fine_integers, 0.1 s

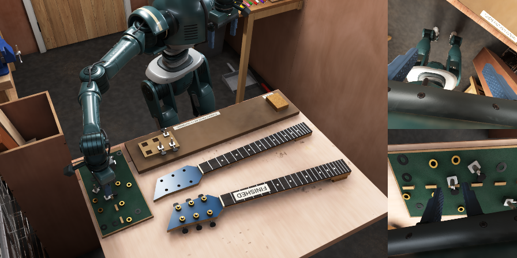R 385 -699 1035, -1 0 -100, -99 14 1, 32. L 284 -52 1245, 0 0 -100, 0 -100 0, 110. Base. Camera 1083 -1002 2036, -49 49 -72, 71 71 0
38479,-69889,103516,20530,-23608,-108,3205,28426,-5175,124460,31407,30,2,11000,0,0,0

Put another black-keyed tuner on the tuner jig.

38511,-69836,101863,20393,-23842,-11,3205,28426,-5174,124462,31407,31,3,11000,-12,10,0
